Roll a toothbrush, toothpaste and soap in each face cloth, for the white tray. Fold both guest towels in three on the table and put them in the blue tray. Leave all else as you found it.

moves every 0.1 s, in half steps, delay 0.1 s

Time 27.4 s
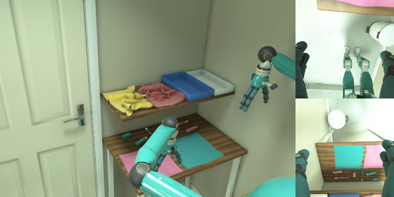C526 R630635529501600500413501451126t500425646i512574647m488574647e691612507 L532710505500600500587500549126t500575645i512426647m488426647e501662437

hold
B502502500
B506506500
B513511500
B520517500
B525522500
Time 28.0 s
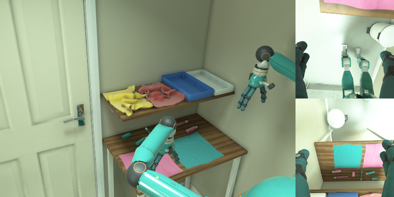C526 R627635529500600500413500451126t500425646i512574647m488574647e688612509 L529710506500600500587500549126t500575645i512426647m488426647e498662438

B530526500
B534530500
B538533500
B540535500
B541536500
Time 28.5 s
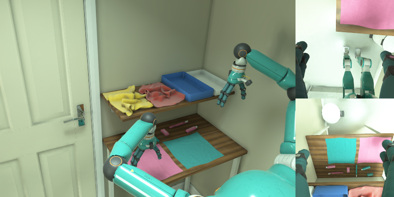C526 R603635538501600500413501451126t500425646i512574647m488574647e667612516 L505710514500600500587500549126t500575645i512426647m488426647e477662446

B541536500
B540536500
B538534500
B535531500
B531527500
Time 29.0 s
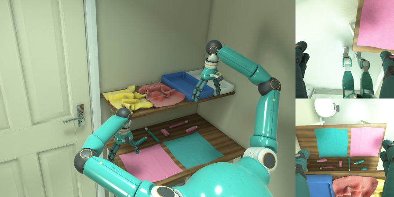C526 R575635547501600500413501451126t500425646i512574647m488574647e639612525 L477710523500600500587500549126t500575645i512426647m488426647e449662455

B526523500
B521518500
B515513500
B509507500
hold
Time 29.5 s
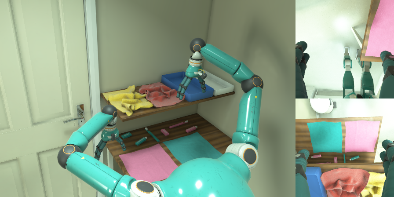C526 R560635553501600500413501451126t500425646i512574647m488574647e623612531 L462710529501600500587500549126t500575645i512426647m488426647e433662461

hold
hold
hold
hold
hold
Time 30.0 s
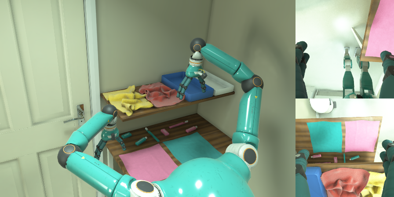C526 R561635553501600500413501451126t500425646i512574647m488574647e622612531 L463710529500600500587500549126t500575645i512426647m488426647e432662461

hold
hold
hold
hold
R496524500502512504500t500506500i500494500m500494500 L502496489499486497500t500493500i500507500m500507500
R492550498502522508500t500512500i500488500m500488500 L505492480499472495500t500488500i500512500m500512500
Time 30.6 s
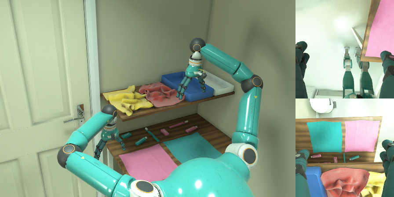C526 R560635553501600500413501451126t500425646i512574647m488574647e622612531 L462710529500600500587500549126t500575645i512426647m488426647e432662461

R492560498504526509500t500511500i500489500m500489500e532530517 L506490474499466495500t500489500i500511500m500511500
R491558499504526509500t500509499i500490499m500490499e529532517 L506488474499466495500t500491500i500511500m500511500
R489558498504526509500t500507500i500489500m500489500e526532518 L505490475499466495500t500493500i500511500m500511500
R489558498504526509500t500506500i500489500m500489500e527530514 L505490475498466492500t500494500i500511500m500511500
R489558498504526512500t500506500i500488500m500488500 L506490474498468492500t500494500i500511500m500511500
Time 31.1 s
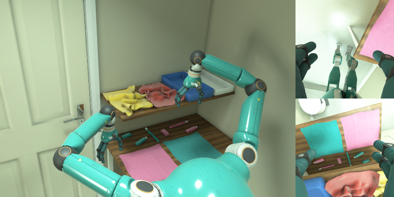C526 R558650552494600505404495472099t500440646i512557647m488557647e629619535 L464708523505600500569497572099t500560646i512443647m488443647e429661456

R490560497503526511500t500507500i500489500m500489500 L506492474497468493500t500494500i500511500m500511500
R492558498504528509500t500507500i500489500m500489500e521528512 L505488475499466495500t500493500i500511500m500511500
R491558499504528509500t500508500i500488500m500488500 L505490475499466495500t500492500i500511500m500511500
R489560498504526509500t500509500i500489500m500489500 L504490474499466495500t500491500i500510500m500510500
R490560497504526509500t500509500i500495500m500495500 L505490473498468492500t500491500i500505500m500505500
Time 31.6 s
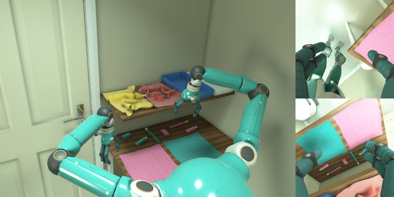C526 R555666552486598512401487496072t500450646i512540647m488540647e635626538 L466705516511599501543494590072t500550646i512460647m488460647e426659449

R490558497504526509500t500509500i500496500m500496500 L506490474498468492500t500491500i500504500m500504500
R489558498504526509500t500510500 L506490474499466495500t500491500
R491560499504526509500t500503499i500495499m500495499 L505490475499466495500t500497499i500505499m500505499
R491558499506526510500t500512498i500488498m500488498 L505490475498468492500t500488498i500512498m500512498
R490558497506526510500t500504499i500498499m500498499e501506503 L506490474498468492500t500496499i500502499m500502499
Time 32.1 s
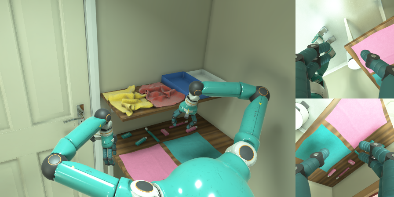C526 R552680552482597519404479517052t500463646i512533647m488533647e637630539 L467702509516599504515494599054t500538646i512466647m488466647e424658440

R490558497503526511500t500502501i500503501m500503501 L506490474499466495500t500499500i500497500m500497500
R489558498504526509500t500498501i500506501m500506501 L506490474499466495500i500494501m500494501
R489558498504526509500 L505488475499468495500
R489560498504526509500 L505490475497468493500
R490560497506526510500 L505490475498466492500e499484462
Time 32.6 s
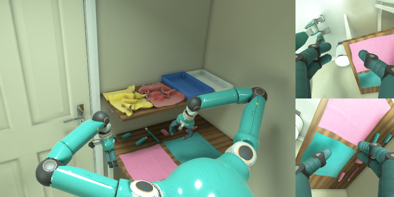C526 R549698551479594528414469541047t500467646i512531647m488531647e635633542 L469699502520598509481495598049t500534645i512468646m488468646e423656431

R490560497506526510500 L506490474500466493500
R490554497504524509500 L505490475499470495500
R494534499501516505500 L502494485498482496500
R497512501 L500498496
hold
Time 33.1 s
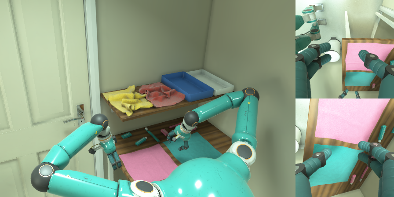C526 R547712551479591536428461557047t500467646i512532647m488532647e628635546 L470697496522597513455499589049t500534645i512468647m488468647e423653423

L501500498500500500500
hold
R500500500 L500502500
R500512500e499524509 L499512502498500499500e496520507
R500530500498500499500e502562524 L499528502e489548514
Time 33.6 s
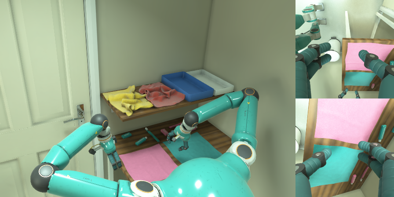C526 R547712551479591536428460557047t500467646i512532647m488532647e628636546 L470697496522597513455499589049t500534645i512468647m488468647e423653423

R500546500e502588532 L499544502498500499500e486566515
R499550502498500499500e500596531 L501550503e486572515
R500548500e501590526 L500548500e489570514
R500538500e500576519 L500538500500500500500e491560511
R501538498e500572516 L501538498e491558511
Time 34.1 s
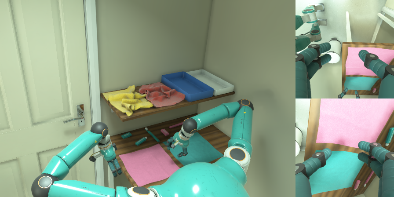C526 R547722551480592535427462557047t500467646i512532647m488532647e628657554 L470707496523597512455500589049t500534645i512468647m488468647e420669426

R500538500e498572515 L500538500e494558510
R500538500e498572515 L500540500e494558510
R500538500502500501500e497568512 L500538500e495554509
R498540499e495582516 L500540500502500501500e495556509
R498540499e487620525 L500540500e494560510
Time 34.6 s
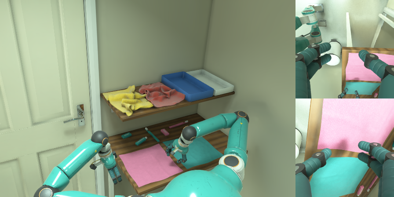C526 R547734551479591535428461557047t500467646i512532647m488532647e628676558 L470719496523597512455500589049t500534645i512468647m488468647e418684429

R500538500e479650527 L500536500e496556511
R502528501e473642521 L500526500e496552514
R502512501502500501500e477596512 L501512498e494536515
Re484544504 L501502498502500501500e498516511
L500500500e500502500
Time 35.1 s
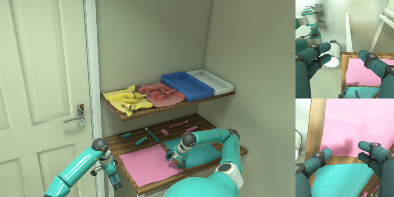C526 R547742551479591536428461557047t500467646i512532647m488532647e623708563 L470727496523597512455499589049t500534645i512468647m488468647e417698432

hold
hold
hold
B504499500
B511497500
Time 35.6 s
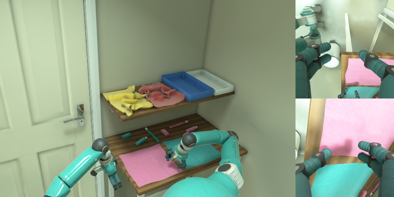C526 R547742551479591537428460557047t500467646i512532647m488532647e622709563 L470727496522597513454498589049t500534645i512468647m488468647e417699432

B514496500
B510497500
hold
B500500500
B501500500
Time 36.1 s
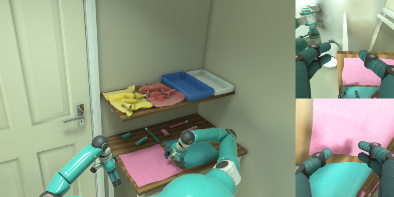C526 R546742556479591536428460557047t500467646i512532647m488532647e621709568 L469727500522597513454499589049t500534645i512468647m488468647e415699437

R499502502 B503499500
B504499500
B505499500
B505498500
B506498501
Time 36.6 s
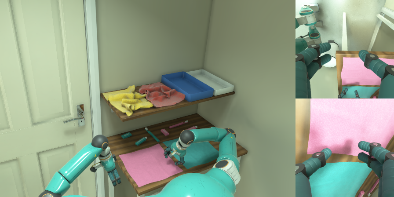C526 R545742557479591537428460557047t500467646i512532647m488532647e621709569 L469727502522597513454498589049t500534645i512468647m488468647e415699438

B507498501
B508498500
B508498500
B509497500
B510497500
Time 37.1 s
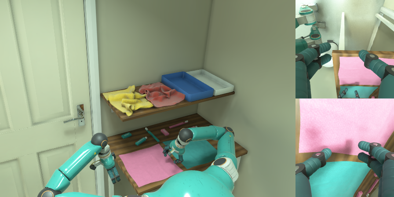C526 R544742561479591537428460556047t500467646i512532647m488532647e620709573 L467727506522597513454498589049t500534645i512468647m488468647e414699442

B510497500
B510497500
B510497500
B510497500
B510497500
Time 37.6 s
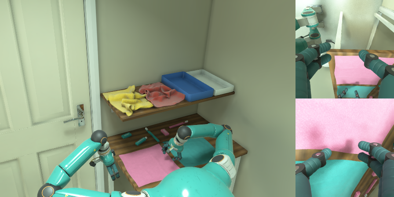C526 R543742567479591537428460557047t500467646i512532647m488532647e618709579 L466727511522597513454498589049t500534645i512468647m488468647e413699447

B510497500
B511497501
B511497501
B510498500
B509498500
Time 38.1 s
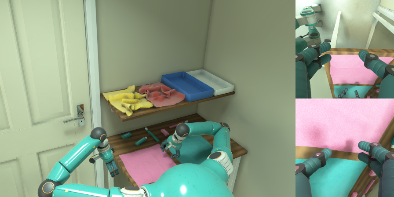C526 R541742573479591536428460556047t500467646i512532647m488532647e617709585 L465727517522597513454498589049t500534645i512468647m488468647e411699452

B509497500
B509497500
B508498500
B508498500
B507498500
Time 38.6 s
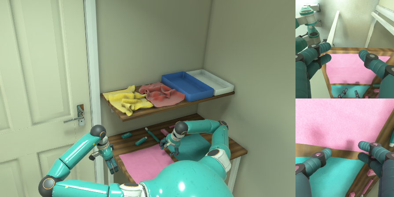C526 R540742577479591536428460556047t500467646i512532647m488532647e615709589 L464727522522597513454499589049t500534645i512468647m488468647e410699457

B506498500
B505498500
B505499500
B504499500
B503499500
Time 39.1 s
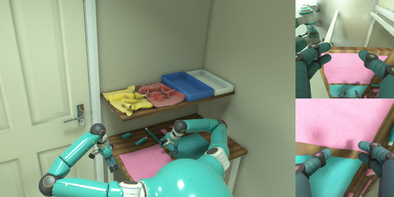C526 R539742580479591536428460556047t500467646i512532647m488532647e615709593 L463727525522597513454498589049t500534645i512468647m488468647e409699461

B502499500
hold
hold
hold
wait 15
R487502511503488495500t500493500i500507500m500507500e496490502
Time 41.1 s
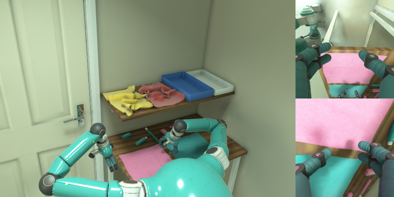C526 R539742581479591536428460556047t500467646i512532647m488532647e614709594 L463727526522597513454498589049t500534645i512468647m488468647e409699462

R471504522508474491500t500485500i500515500m500515500e486480503
R465506528510468487500t500484500i500516500m500516500
R466506526510468487500
R466506526509470489500
R466504526509470489500
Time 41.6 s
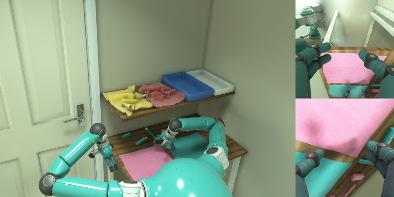C526 R532743586479590537414465537078t500452646i512547647m488547647e610708595 L463727526522597513454498589049t500534645i512468647m488468647e409699462

R466506526510468487500
R466506526510468487500
R466506526509468489500
R466504526509470489500
R466506526509470489500
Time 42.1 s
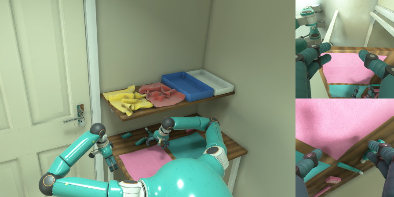C526 R523744594478590538404473508081t500450646i512549647m488549647e604709596 L463727526522597513454498589049t500534645i512468647m488468647e409699462

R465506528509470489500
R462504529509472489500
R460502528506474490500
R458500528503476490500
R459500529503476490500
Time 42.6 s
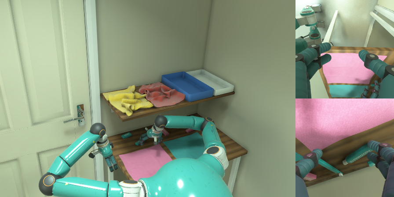C526 R513746601478590538403485480081t500450646i512549647m488549647e596709597 L463727526522597513454498589049t500534645i512468647m488468647e409699462

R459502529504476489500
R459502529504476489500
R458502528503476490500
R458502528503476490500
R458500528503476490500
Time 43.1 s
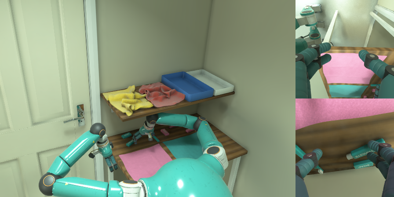C526 R502746609479591536409495459081t500450646i512549647m488549647e586708597 L463727526522597513454498589049t500534645i512468647m488468647e409699462

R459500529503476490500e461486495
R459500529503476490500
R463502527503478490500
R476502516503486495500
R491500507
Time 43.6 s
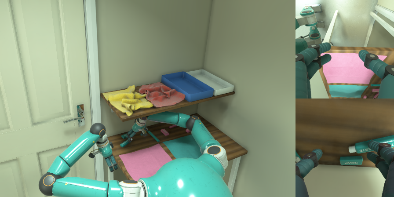C526 R491746617481592533420505440081t500450646i512549647m488549647e575706595 L463727526522597513454498589049t500534645i512468647m488468647e409698462

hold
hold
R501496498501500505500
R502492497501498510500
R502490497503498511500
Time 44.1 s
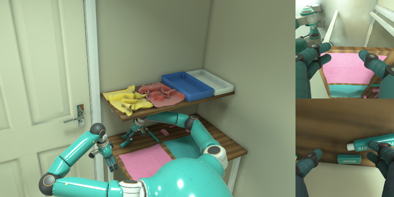C526 R490746617479592534422505438081t500450646i512549647m488549647e575706595 L463727526522597513454498589049t500534645i512468647m488468647e409698461

R501492498503498511500
R490496508500498507500
R478500522
R470500526498500499500
R470500526497500498500
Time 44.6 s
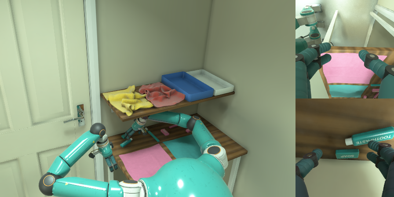C526 R488745619472589535423500437081t500450646i512549647m488549647e577707596 L463727526522597513454498589049t500534645i512468647m488468647e409698461

R471500525
R473502526499500497500
R477504523494500494500
R482508519489500491500
R484510519487500490500
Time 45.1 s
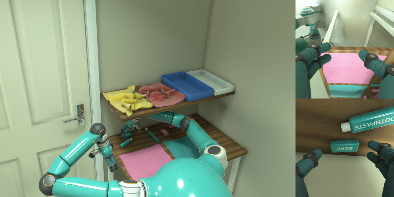C526 R480745626475592531423500437081t500450646i512549647m488549647e567706593 L463727526522597513454498589049t500534645i512468647m488468647e409698462

R483510518488500488500
R483510518488500488500
R485510514489500491500
R492510509491500492500
R498510503494500494500
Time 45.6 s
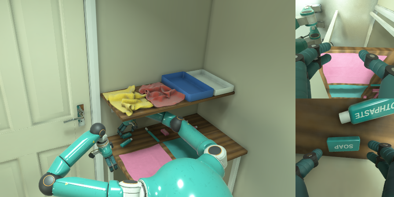C526 R476748630484597519423500436081t500450646i512549647m488549647e552703587 L463727526522597513454498589049t500534645i512468647m488468647e409698462

R500510500496500495500
R499512502496502495500
R499512502494500494500
R499510502494500494500
R499510502495500497500
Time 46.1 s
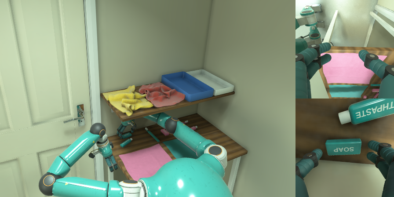C526 R476751631489598514423500437081t500450646i512549647m488549647e544702582 L463727526522597513454498589049t500534645i512468647m488468647e409698462

R500510500495500497500
hold
hold
R500500500501500498500
hold
